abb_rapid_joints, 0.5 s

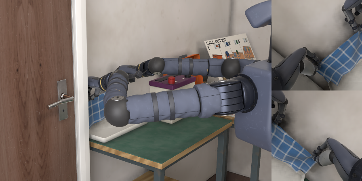R joints 86 -11 -85 47 30 -41 55, 743 194 160, 50 16 -85, 76 39 52, 0, tips 14 40 123, 25 47 125, 6 53 123, -10 43 56, -22 42 51. L joints 75 64 -74 101 24 -55 64, 677 381 153, 50 17 -85, -84 -15 -52, 0, tips 17 -41 122, 24 -53 126, 7 -52 124, -10 -43 56, -22 -42 51. Torso joints 582. Base. Camera -884 1220 687, 79 -55 -27, -57 -82 0
T_ROB_R: MoveAbsJ [86.5,-10.9,-84.8,47.0,29.9,-41.1,55.1], vmax, fine, tool0;
T_ROB_R: g_MoveTo 0.0;
T_ROB_R: Set_thumb [13.8,40.3,123.3];
T_ROB_R: Set_index [24.7,46.8,124.5];
T_ROB_R: Set_middle [6.5,53.0,123.0];
T_ROB_R: Set_ring [-10.3,43.2,56.1];
T_ROB_R: Set_little [-21.9,42.0,51.1];
T_ROB_L: MoveAbsJ [75.2,64.1,-73.8,101.4,24.0,-55.2,64.5], vmax, fine, tool0;
T_ROB_L: g_MoveTo 0.0;
T_ROB_L: Set_thumb [16.8,-41.4,122.4];
T_ROB_L: Set_index [24.2,-53.4,125.5];
T_ROB_L: Set_middle [6.6,-51.7,124.5];
T_ROB_L: Set_ring [-10.0,-43.3,55.8];
T_ROB_L: Set_little [-21.8,-42.0,50.7];
Set_torso [581.6];
Set_base [0.0,0.0,0.0];

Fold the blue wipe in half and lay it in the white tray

T_ROB_R: MoveAbsJ [84.3,-10.6,-85.0,47.2,27.1,-40.0,57.1], vmax, fine, tool0;
T_ROB_R: Set_thumb [16.8,54.0,117.6];
T_ROB_R: Set_index [20.7,39.1,121.5];
T_ROB_R: Set_middle [6.1,49.7,121.5];
T_ROB_R: Set_ring [-10.8,42.8,55.7];
T_ROB_R: Set_little [-21.2,41.2,51.8];
T_ROB_L: MoveAbsJ [72.7,64.2,-74.0,101.7,21.2,-54.4,66.9], vmax, fine, tool0;
T_ROB_L: Set_thumb [16.7,-51.9,118.6];
T_ROB_L: Set_index [21.4,-44.0,121.7];
T_ROB_L: Set_middle [5.8,-45.0,121.1];
T_ROB_L: Set_ring [-10.0,-42.9,55.8];
T_ROB_L: Set_little [-21.4,-41.7,51.0];
Set_base [0.1,0.0,0.0];
